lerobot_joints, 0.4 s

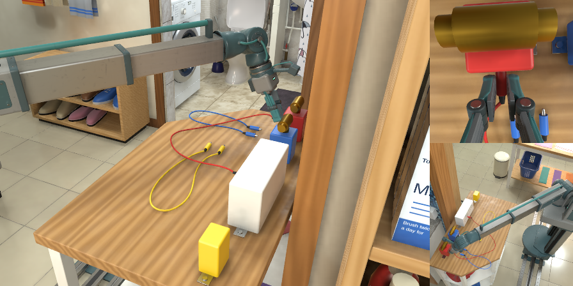R joints -52 92 213 232 -21 -77 56, 699 715 57, 43 -1 -90, -2 -100 0, 12. Torso joints 603. Base. Camera 946 -308 575, -34 79 -51, 91 41 2
{"j1.pos": -52.4, "j2.pos": 91.9, "j3.pos": 213.5, "j4.pos": 231.8, "j5.pos": -20.6, "j6.pos": -76.9, "j7.pos": 55.7, "grip.pos": 12, "t1.pos": 603.3, "forward.pos": 0.0, "left.pos": 0.0, "turn_left.pos": 0.0}

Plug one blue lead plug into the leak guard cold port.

{"j1.pos": -52.5, "j2.pos": 92.0, "j3.pos": 213.3, "j4.pos": 231.6, "j5.pos": -20.5, "j6.pos": -77.0, "j7.pos": 55.6, "grip.pos": 27, "t1.pos": 603.3, "forward.pos": 0.0, "left.pos": 0.0, "turn_left.pos": 0.0}
